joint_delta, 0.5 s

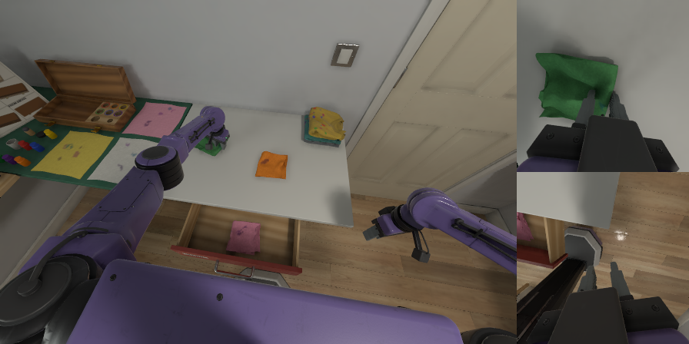R joints 75 92 81 131 -74 -82 43, 330 -324 907, -4 13 -99, 33 -93 -14, 28. L joints 70 13 92 21 -81 -71 15, 693 281 817, 18 7 -98, -26 -96 -12, 29. Torso joints 818. Base. Head 9 57. Camera 116 8 1521, 54 8 -84, 15 -99 0

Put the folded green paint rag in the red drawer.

R501495501497502497503500 L499462476441476518499488 B500500500
